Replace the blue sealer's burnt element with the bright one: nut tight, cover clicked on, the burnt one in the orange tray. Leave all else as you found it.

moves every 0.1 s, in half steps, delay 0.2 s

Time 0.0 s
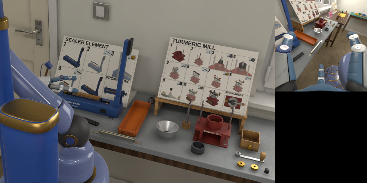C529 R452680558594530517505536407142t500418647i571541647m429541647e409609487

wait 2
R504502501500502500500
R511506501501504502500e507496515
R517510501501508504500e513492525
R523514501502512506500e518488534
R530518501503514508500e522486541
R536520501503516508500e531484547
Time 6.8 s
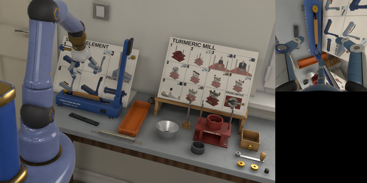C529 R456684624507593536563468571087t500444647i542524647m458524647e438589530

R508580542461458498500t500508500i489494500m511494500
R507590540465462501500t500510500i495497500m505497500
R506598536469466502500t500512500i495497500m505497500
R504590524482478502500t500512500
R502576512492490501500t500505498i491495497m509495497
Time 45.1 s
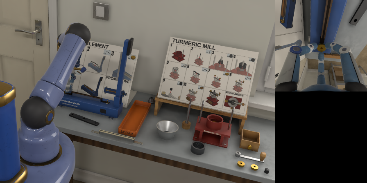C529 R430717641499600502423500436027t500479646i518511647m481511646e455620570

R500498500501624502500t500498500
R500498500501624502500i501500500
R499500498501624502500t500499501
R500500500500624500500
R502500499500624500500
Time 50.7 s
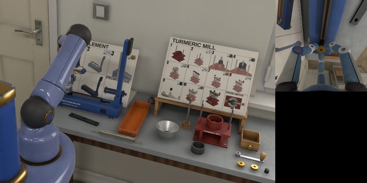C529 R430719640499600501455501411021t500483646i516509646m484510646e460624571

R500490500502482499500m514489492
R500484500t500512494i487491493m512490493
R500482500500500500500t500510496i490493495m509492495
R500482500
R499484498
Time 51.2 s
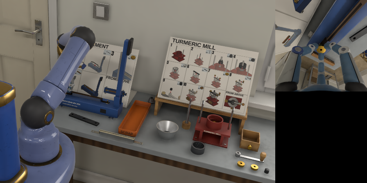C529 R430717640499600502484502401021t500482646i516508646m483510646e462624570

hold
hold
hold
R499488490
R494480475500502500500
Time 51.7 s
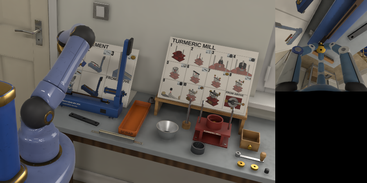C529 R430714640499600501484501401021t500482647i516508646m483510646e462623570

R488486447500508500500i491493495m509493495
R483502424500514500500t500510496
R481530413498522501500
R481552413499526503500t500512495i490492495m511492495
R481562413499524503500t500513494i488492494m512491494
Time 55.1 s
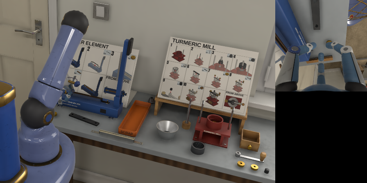C529 R432717614499600501408499462031t500476646i520512647m480512647e456605553

R529482524500596500500
R529484524500596500500
R529486524500594500500
R531486523501596502500
R532488525501596502500
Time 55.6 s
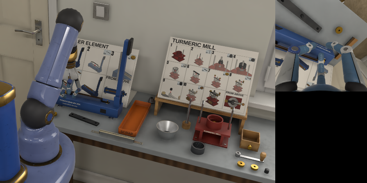C529 R440713620499600502411498546031t500476646i520512647m480512647e452604554

R532488525500596500500
R534488526498596501500
R537488530500596500500
R542494532500590500500
R546500535501584502500
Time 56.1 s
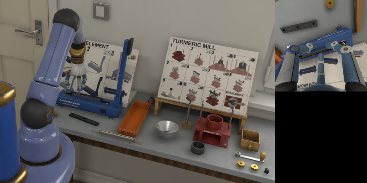C529 R449710627499600501478498598031t500476646i520512647m480512647e449605557

R541512533501564502500
R529524522502540499500
R515526512501520497500
R506514504
hold
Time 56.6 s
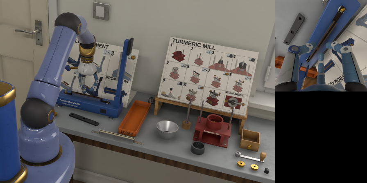C529 R457714634499600501528499596031t500476646i520512647m480512647e449611563

hold
hold
hold
R501508502
R503518501501498502500
R503526501e514512510
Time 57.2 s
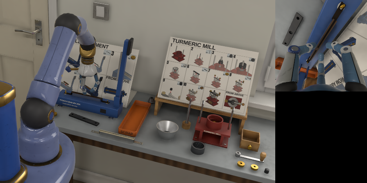C529 R457715635499600502528498596031t500476646i520512647m480512647e449611564

R500526500
R500516500
hold
hold
hold
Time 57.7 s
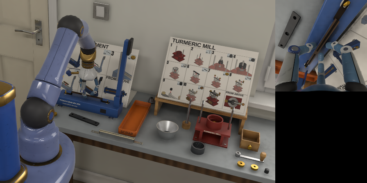C529 R457720635498600502527499596031t500476646i520512647m480512647e451613565

R500500500497500499500t500502500i498499500m503498500
R502500499t500504500i496498500m505497500
Rt500504500i496498500
Rt500504500i496498500m505497500
Rt500504500i496497500m505497500
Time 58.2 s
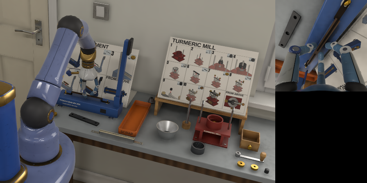C529 R458720635499600501527499596024t500480646i517510647m484510647e451614566

Rt500504500i496497500m505497500
R500498500t500499500i496497500m505497500
Rt500499500i495497500m505497499
Ri500500499m506496499
Rt500503499i498499499m502498499
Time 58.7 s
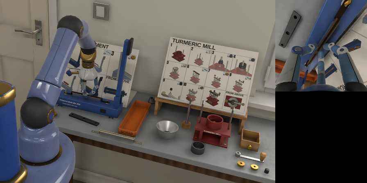C529 R458719635499600501527499596015t500480647i512507647m490506647e451614565

Rt500505498i498499498m501498498
hold
Rm501498499
Rt500503499
hold
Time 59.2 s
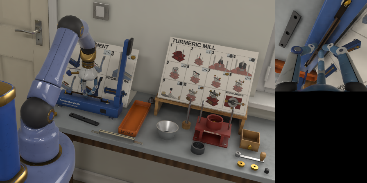C529 R458719635499600501527499596012t500481647i510507645m491506646e451614566

R500498500m503497499
R500490500
R500482500
R500476500
R500474500
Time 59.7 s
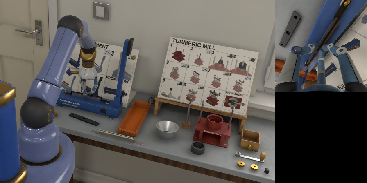C529 R458718635499600501527499596011t500481647i510507645m492506647e451613565

R500474500
R500478500
R500486500
hold
hold
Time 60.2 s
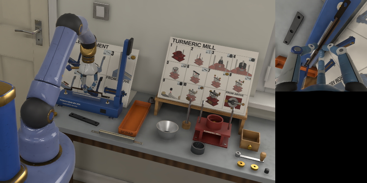C529 R458712635499600501527499596011t500481647i510507645m492506647e450611563

hold
R492486496
R481474487
R471466465500498500500
R471468440501492502500i500498500m500497499
R489474417501482502500
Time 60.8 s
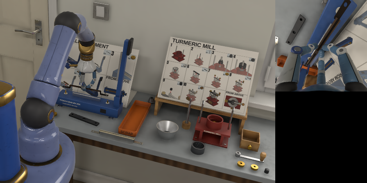C529 R454708632499600501527499596011t500481647i510507645m492506647e448607559

R512482405499472504500
R531492409500466506500
R539498421500462506500
R545500432500462506500
R546500442502462506500
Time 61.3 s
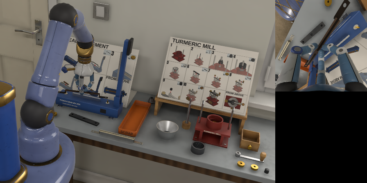C529 R458704610496600503502498600012t500481647i510506646m492506647e450596542

R547502451501462504500
R549504456501462504500
R550504462502462506500
R550504466504462505500
R550506468503464503500
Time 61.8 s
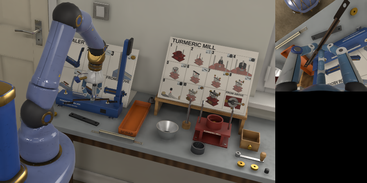C529 R470705597490599503468494595012t500481647i510506646m492506647e455593534

R552506472505464503500
R556506477506462504500
R556508483506462504500
R559510488505464503500
R561510492505464503500
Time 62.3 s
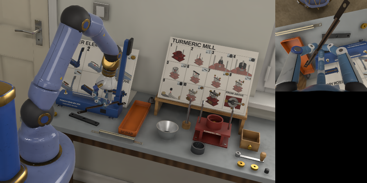C529 R484706591486599504439488578012t500481647i510506646m492506647e463595531

R561510500508464504500
R563512506508462504500
R565514518507462502500
R565516529507464502500
R564520546509464503500
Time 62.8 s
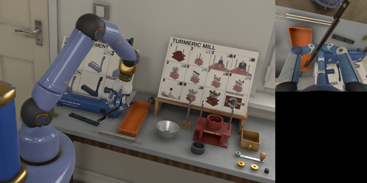C529 R500709592481598504417482553012t500481647i510506646m492506647e476602533

R565524560509466503500
R556530572507472502500
R540536575506478500500
R524536559504486499500
R513532538
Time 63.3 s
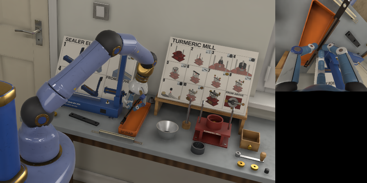C529 R515716608477597504407477527012t500481647i510506646m492506647e490620543

R504520518
hold
R498500501502500499500
hold
hold
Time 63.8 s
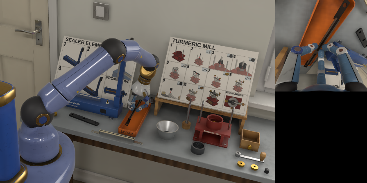C529 R517721613477597505406477524012t500481647i510506646m492506647e492626547

hold
hold
hold
R499498503
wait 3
R507502496498500501500
R511508494
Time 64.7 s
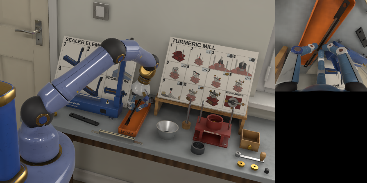C529 R517720613477597505406477524012t500481647i510506646m492506647e492625547

R509520495498500501500
R503532497
R500534500
R500530500
R500522500
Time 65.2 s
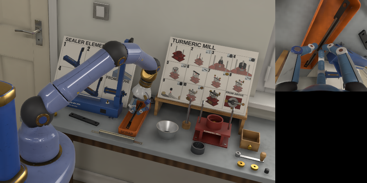C529 R518726612477597504406476524012t500481647i510506646m492506647e494629548

R500516500
R500510500
hold
hold
hold
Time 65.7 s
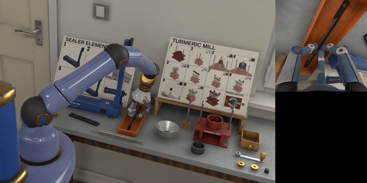C529 R518730612477597504406477524012t500481647i510506646m492506647e494631549

R500498500t500502499i500499500m500499499
R500496500t500499500i499500500m501500500
Ri501501500m499500500
Rt500498500i502501500m498501500
Rt500498500i503501500m497501500
Rt500497500i504502500m496502500
Rt500497500i507504501m491505500
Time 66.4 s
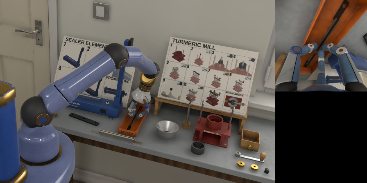C529 R518730612477597504406477524015t500479647i511507646m491506646e494631549

Rt500499500m492504500
Rt500501500
R500498500t500500499i503502500m496502500
R500482500
R499464498i502501500
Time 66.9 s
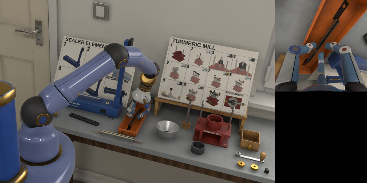C529 R518730612477597504406477524028t500477647i518511647m482511647e494631549

R499446496497502499500
R494438489497508499500
R481444468493528498500
R468460443488550496500
R464478430485572492500
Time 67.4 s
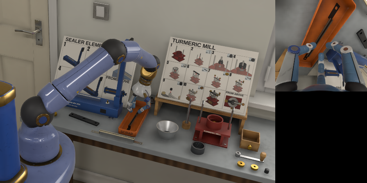C529 R517718611478597504407478529031t500476646i520512647m480512646e490621545

R462490431484586491500
R463498434484594491500
R464502438484594491500
R466506438486594490500
R465512434490592489500
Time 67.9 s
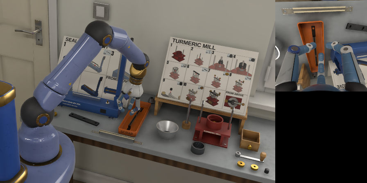C529 R508715594488599503448491585031t500476646i520512647m480512646e475604538

R462522432492586490500
R463530434495576491500
R473536450496550493500
R484536472497526497500
R494524489
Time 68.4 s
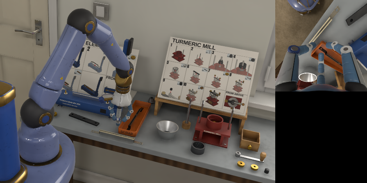C529 R499720577498600502521498598031t500476646i520512647m480512646e464597536

R499508496
R499500498
hold
R503500501
R508502504
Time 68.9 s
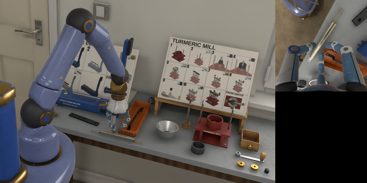C529 R498725574499600501527499596031t500476646i520512647m480512646e464598537

R512508504500502500500
R510520505
R505532503
R500536500
R500532500
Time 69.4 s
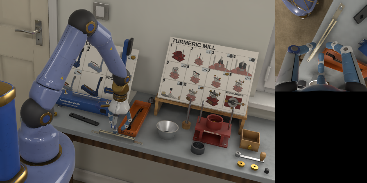C529 R500727575499600501528500596031t500476646i520512647m480512646e467601540

R500518500
R500506500
hold
hold
Rt500502500i498499500m502499500
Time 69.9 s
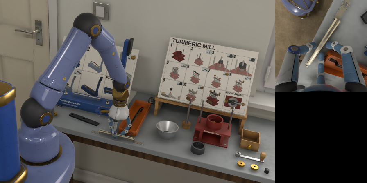C529 R500733575499600501528499596031t500476646i520512647m480512646e469603542

R499498503503500501500t500504500i496498500m504498500
hold
Rt500504500i496497500m504498500
Rt500504500i496497500m504498500
Ri496497500m504497500
Rt500504500i495498500m504497500
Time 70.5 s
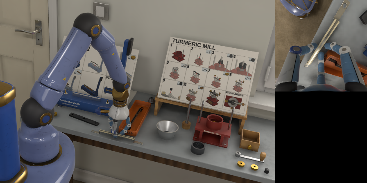C529 R500733575498600502528499596022t500481646i516509647m484510646e470603541

Rt500499500i500500499m504497500
Ri501500500m504497500
Rm505497500
Rt500503499i497498499m502498498
Rt500504499
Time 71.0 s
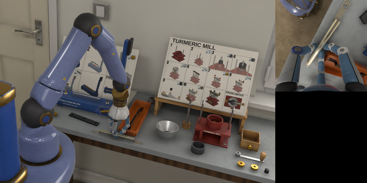C529 R500733575498600502528499596016t500481647i514508647m489507647e470602541

hold
hold
Ri499498499
R500498500
R500490500
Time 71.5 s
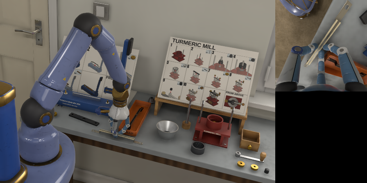C529 R500733575498600502528499596014t500482647i512508646m490507646e470603541

R500482500
R500476500
R500474500
R500474500
R500478500i501498500m500498500
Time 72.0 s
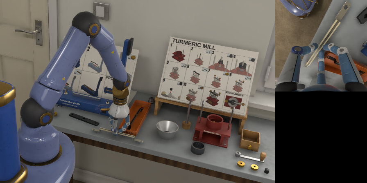C529 R500729575499600502528498596014t500482647i511507646m490507646e468600539

R500486500
hold
hold
hold
R496486506
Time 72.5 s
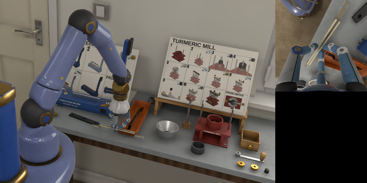C529 R500725575499600502528498596014t500482647i512507646m490507646e466599537

R489470516
R471466539
R453472560498500501500
R438478574
R428484579
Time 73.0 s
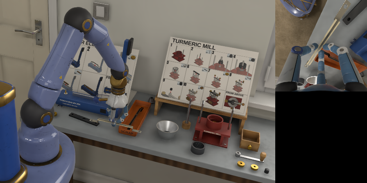C529 R494719583499600502528499596014t500482647i512507646m490507646e461597538

R419486580498498501500
R417488579
R416486577499500503500
R417486574499500503500
R417484574499500503500
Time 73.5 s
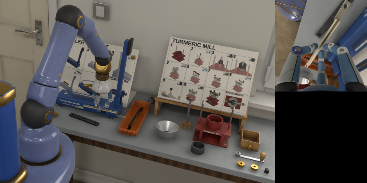C529 R474715603498600500527501596014t500482647i512507646m490507646e452599547

R421484577
R427482584499498503500
R443486587
R471494584
R502504573500500500500
